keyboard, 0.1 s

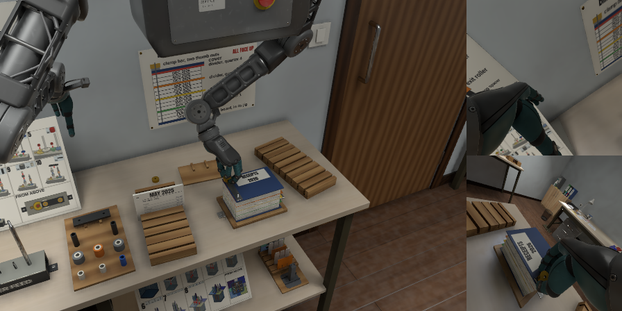R -16 803 933, -2 100 -1, 79 0 -62, 18, tips 14 29 124, 23 62 124, 6 64 125, -10 40 62. L -464 620 956, 0 100 0, 39 0 -92, 96, tips 15 12 123, 21 -106 124, 4 -106 125, -13 -107 122. Base. Camera 915, 0 61 79, 100 0 0

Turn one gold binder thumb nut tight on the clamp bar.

R> s1 e12 x16
